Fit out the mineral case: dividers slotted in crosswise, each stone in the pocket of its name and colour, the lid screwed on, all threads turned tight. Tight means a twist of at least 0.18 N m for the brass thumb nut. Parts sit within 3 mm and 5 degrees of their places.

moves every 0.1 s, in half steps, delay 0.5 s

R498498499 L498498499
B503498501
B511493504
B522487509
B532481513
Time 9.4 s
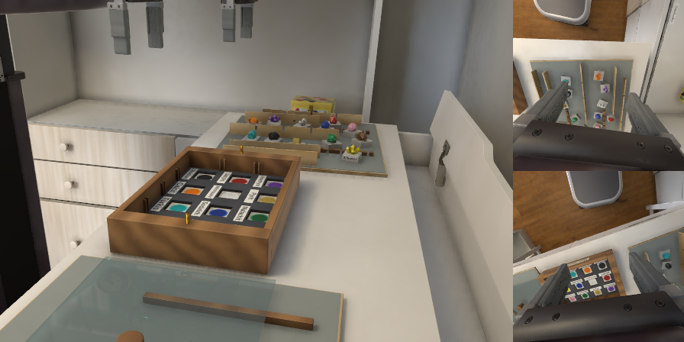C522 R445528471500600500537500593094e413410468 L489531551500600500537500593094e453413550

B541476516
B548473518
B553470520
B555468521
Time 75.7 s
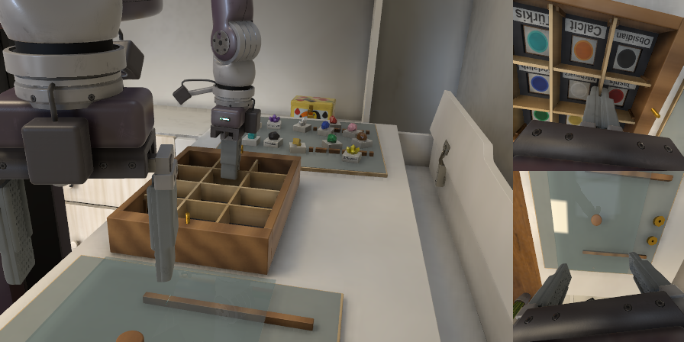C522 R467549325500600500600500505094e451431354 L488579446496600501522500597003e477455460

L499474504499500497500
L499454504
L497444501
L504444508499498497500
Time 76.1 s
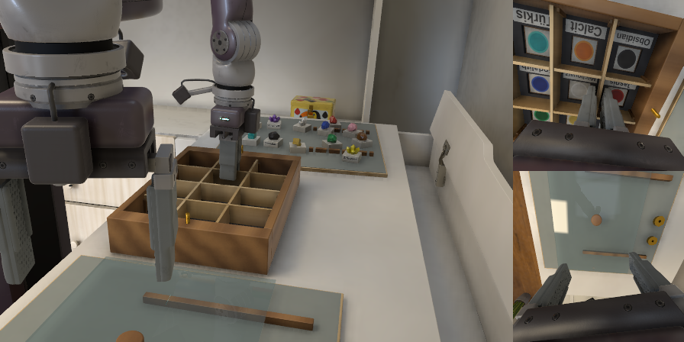C522 R467549325500600500600500505094e451431354 L488579446496600501522500597013e477455460

L522456528499494496500
L542474551500490494500
L561488572499484496500
L571494586499480497539
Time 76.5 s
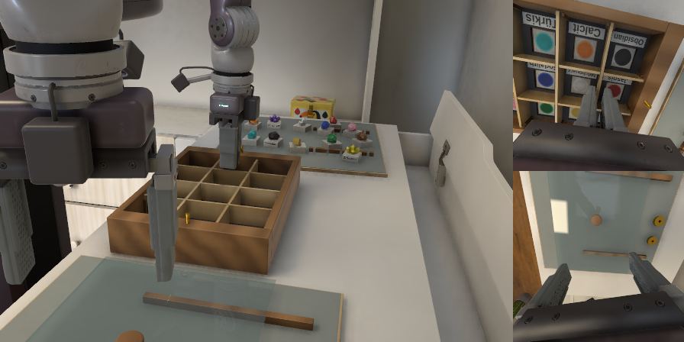C522 R467549325500600500600500505094e451431354 L488571446497600500522500597013e475447462

L574498589500478500500
L576500591500478500500
L575500593503480499500
L575498593503480499500
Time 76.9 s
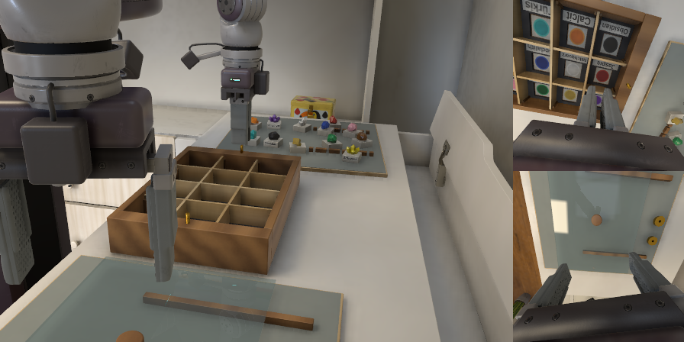C522 R467549325500600500600500505094e451431354 L497564456501600499515501599013e479441470

L575500593503478499500
L577502594501478498500
L577504594501480498500
L574506591503480499500
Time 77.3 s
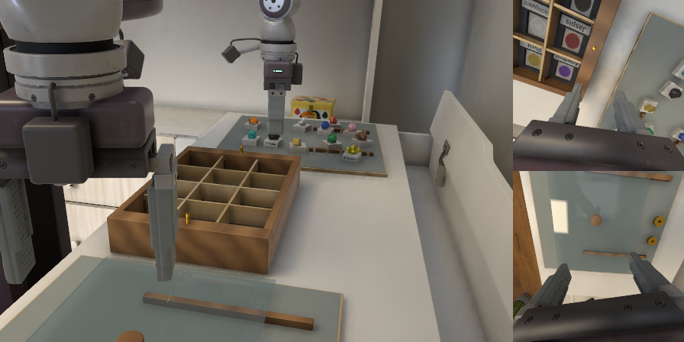C522 R468549325500600500600500505094e451431354 L514564475501600498499502600052e489442485

L569510585503480499500
L560516574501484498500
L545526556501488498500
L528530536503492499500
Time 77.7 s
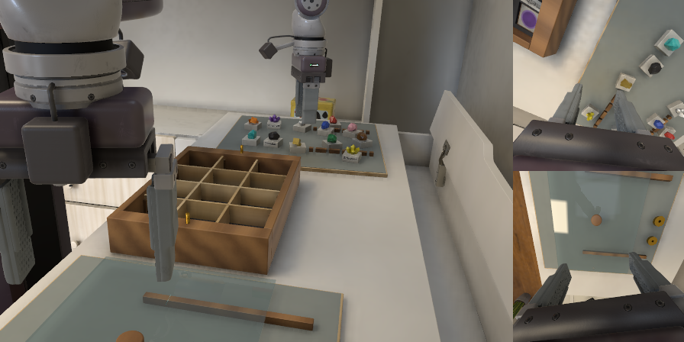C522 R467549325500600500600500505094e451431354 L530564495501600498483502599052e497445499

L513528519
L502520507500498500500
L499510502
L500504500
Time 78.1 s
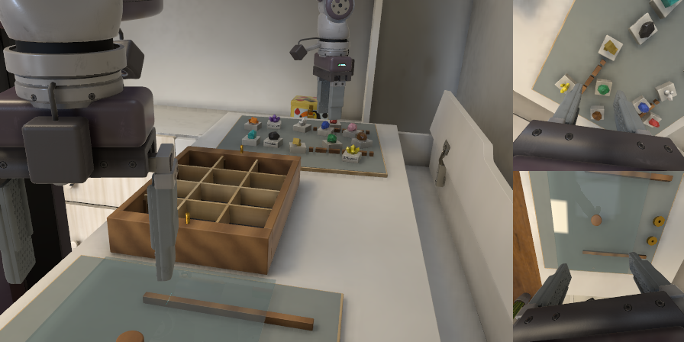C522 R468549326500600500600500505094e451431354 L543568511501600499472502596052e503453509

L500502500501500498500
L497500501
hold
hold
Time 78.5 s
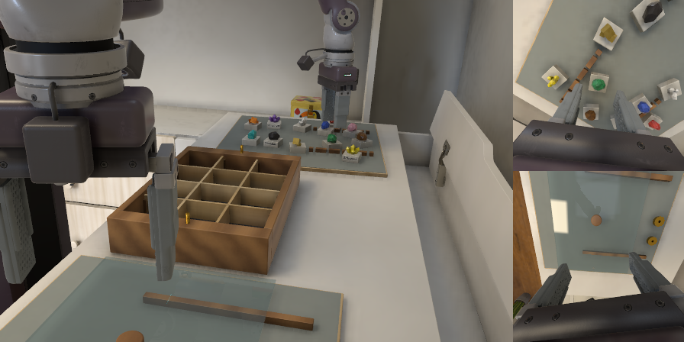C522 R467549325500600500600500505094e451431354 L545573513501600499469501595052e505458510

L499510502
L499522502
L497536501
L497544501500500500500
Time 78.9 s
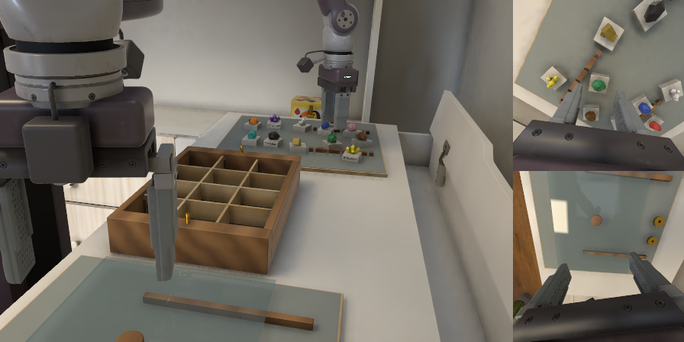C522 R468549326500600500600500505094e451431354 L545573513501600499469501595052e505458510

L497536501
L499522502
hold
L500500500500500500500
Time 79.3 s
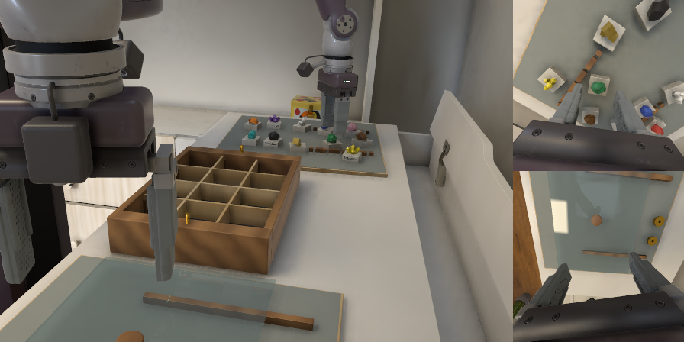C522 R467549325500600500600500505094e451431354 L545578513501600499469501595052e505463510

L498498499
L497500501500500500460
L497500501500500500460
L499498502500500500460
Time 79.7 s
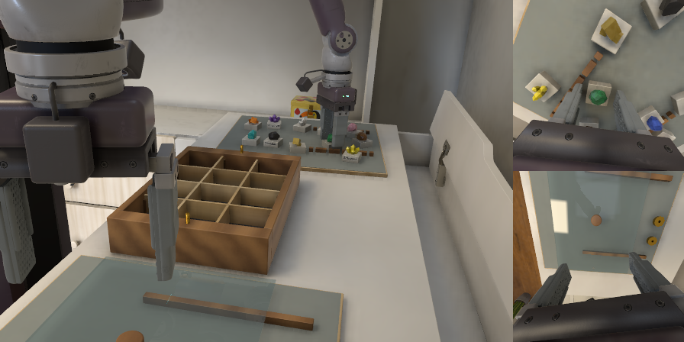C522 R468549326500600500600500505094e451431354 L545584513501600499469501595052e506468510

L499498502500500500490
L497498501500500500490
L497498501500500500490
hold
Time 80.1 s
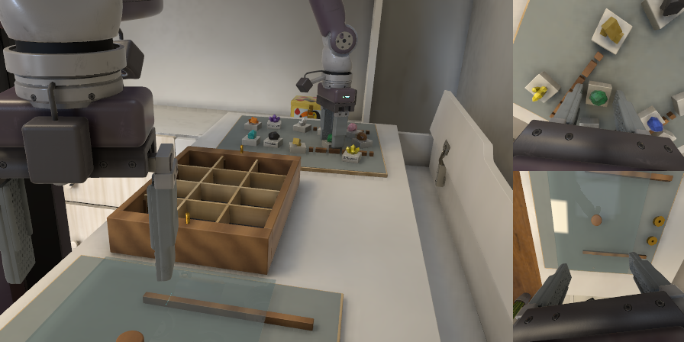C522 R467549325500600500600500505094e451431354 L545584513501600500470501595035e506468510

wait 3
L498484499
L497466501
L499448502e485462500
Re502500501 L498436499500502500500e486450498
L491438489500514500500
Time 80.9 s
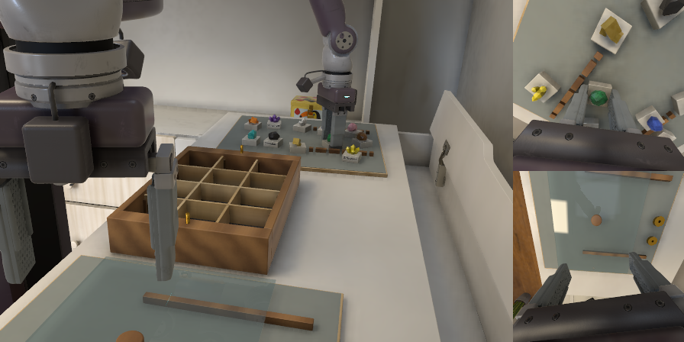C522 R468549326500600500600500505094e451431354 L545584513500600500470500595035e506468510

L485448474500530500500
L479462455499550502500
L471478440499566502500
L466490435500574500500
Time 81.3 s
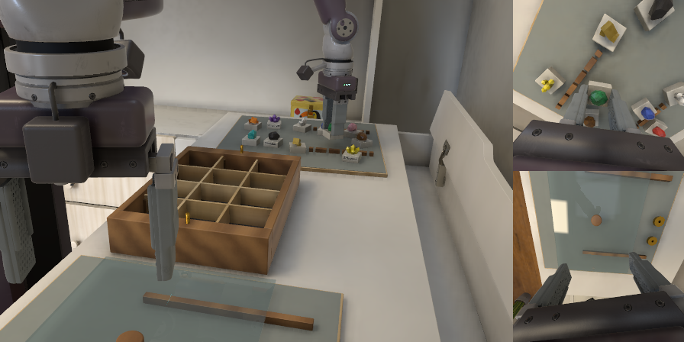C522 R467549326500600500600500505094e451431354 L545574513501600500470501595035e504459510

L467494433500576500500
L467498433500576500500
L467500433500576500500
L467500433500576500500
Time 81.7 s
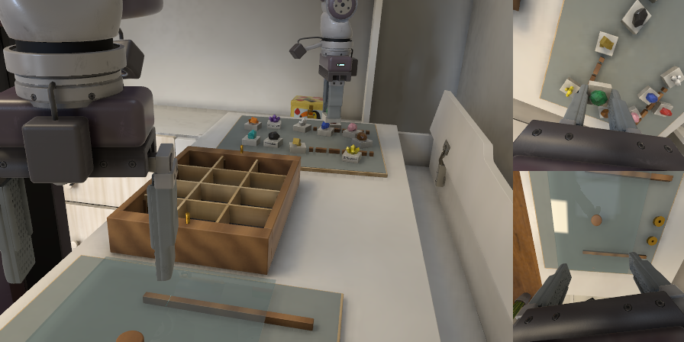C522 R467549325500600500600500505094e451431354 L541565503501600500505500600035e501450504

L469498433498576499500
L466498435499576502500
L467498433500576500500
L467498433498574499500
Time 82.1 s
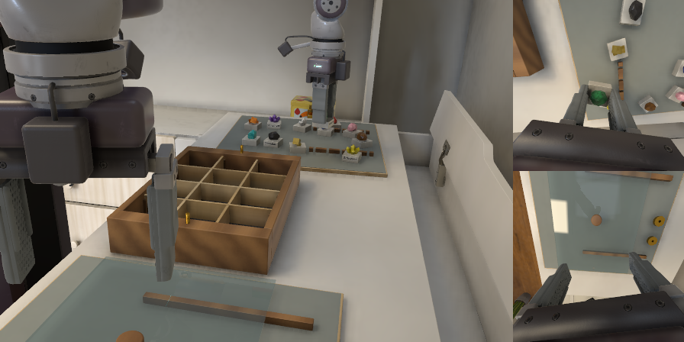C522 R467549325500600500600500505094e451431354 L533565488501600500559499581035e498447494

L467498433498576499500
L469498433500576500500
L469500433500576500500
L469500433500576500500e477508459
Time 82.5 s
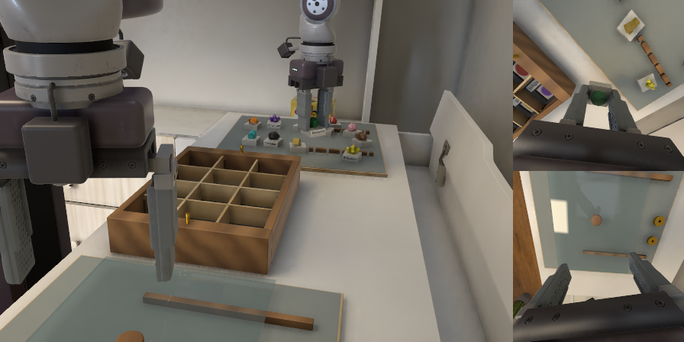C522 R467549325500600500600500505094e451431354 L527565473501600500594499534035e494446484

L467498433500576500500e475506460
Re500502500 L467496433499574502500e474506462
L469498433497574501500
L469500433498576499500
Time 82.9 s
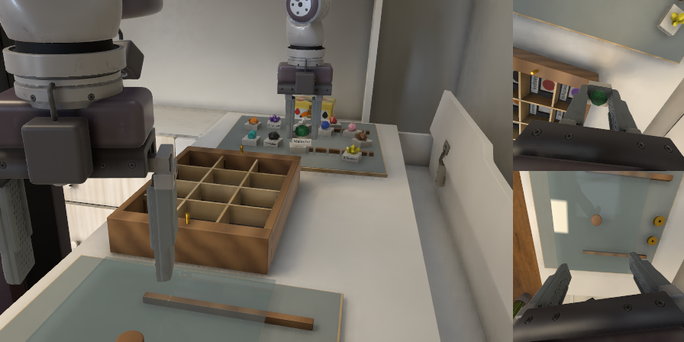C522 R467549325500600500600500505094e451431354 L520565458501600500597499477035e490446474

L468498435500576500500
L469498433500576500500
L468500435498572499500
L472502443497566501500
